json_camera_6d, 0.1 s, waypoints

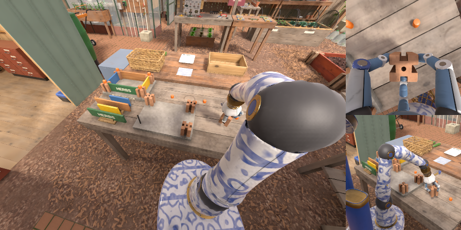R 324 5 681, 24 38 89, 36 82 -44, 52, tips 0 -38 146, 33 21 146, -22 13 144. Base. Camera 642, 0 -64 -77
{"arm": {"position": [0.324, 0.005, 0.681], "rotation": [0.900, -0.432, -0.063, 0.362, 0.819, -0.445], "gripper": 0.052, "thumb": [0.000, -0.038, 0.146], "index": [0.033, 0.021, 0.146], "middle": [-0.022, 0.013, 0.144]}, "base": [0.000, 0.000, 0.000]}

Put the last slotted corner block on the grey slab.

{"arm": {"position": [0.324, 0.005, 0.680], "rotation": [0.900, -0.432, -0.064, 0.362, 0.819, -0.445], "gripper": 0.038, "thumb": [0.000, -0.013, 0.137], "index": [0.009, -0.006, 0.133], "middle": [-0.010, 0.007, 0.139]}, "base": [0.000, 0.000, -0.001]}
